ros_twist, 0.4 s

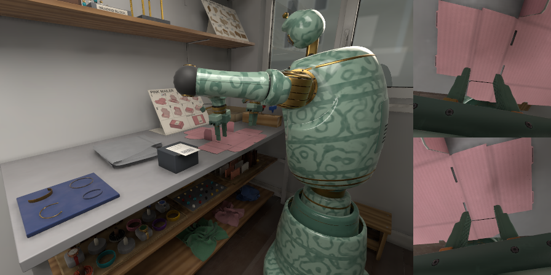R 450 -161 62, 0 13 -99, 1 -99 -13, 40. L 444 153 62, 1 -15 -99, 1 -99 15, 40. Base. Camera -100 876 338, 63 -71 -30, -75 -66 -2

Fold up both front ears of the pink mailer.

right_twist: {linear: {x: -0.151, y: -0.032, z: -0.049}, angular: {x: -0.08, y: -0.01, z: -0.01}}
right_gripper: {position: 0.040}
left_twist: {linear: {x: -0.151, y: 0.033, z: -0.052}, angular: {x: 0.08, y: 0.00, z: -0.01}}
left_gripper: {position: 0.040}
cmd_vel: {linear: {x: 0.000, y: 0.000}, angular: {z: 0.000}}
